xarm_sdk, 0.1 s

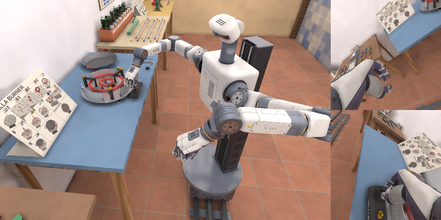R 488 -326 73, 2 0 -100, 80 59 1, 0, tips 15 39 125, 16 57 126, 6 43 75, -10 40 66, -21 39 60. L 420 410 224, 0 -1 -100, -94 33 -1, 16, tips 15 -31 124, 24 -62 125, 6 -62 125, -10 -40 66, -21 -39 59. Base. Camera 632 846 819, -23 -74 -63, -95 30 -1
right.set_servo_cartesian([487.8, -326.1, 73.3, 179.2, 0.4, 126.4])
right.set_gripper_position(0)
right.move_thumb(14.8, 38.6, 124.5)
right.move_index(15.9, 56.9, 125.5)
right.move_middle(6.5, 43.4, 74.6)
right.move_ring(-9.7, 40.3, 66.1)
right.move_little(-21.3, 39.1, 59.7)
left.set_servo_cartesian([419.9, 410.4, 223.7, -179.7, -0.3, -109.5])
left.set_gripper_position(141)
left.move_thumb(14.9, -31.2, 124.0)
left.move_index(24.0, -62.3, 125.5)
left.move_middle(6.1, -62.0, 124.9)
left.move_ring(-9.7, -40.1, 65.6)
left.move_little(-21.5, -39.5, 59.4)
base.move(0.0, 0.0, 0.0)

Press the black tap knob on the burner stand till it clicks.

right.set_servo_cartesian([488.1, -326.1, 76.2, 179.1, 0.4, 126.4])
right.move_thumb(14.9, 36.9, 125.0)
right.move_index(15.8, 56.6, 125.5)
right.move_ring(-9.8, 40.4, 66.2)
right.move_little(-21.2, 39.2, 59.9)
left.set_servo_cartesian([420.1, 410.1, 223.5, -179.7, -0.3, -109.6])
left.set_gripper_position(140)
left.move_thumb(14.8, -31.3, 124.0)
left.move_index(24.7, -62.4, 125.4)
left.move_middle(6.1, -62.1, 124.9)
left.move_ring(-9.8, -40.2, 65.7)
left.move_little(-21.0, -39.5, 59.5)
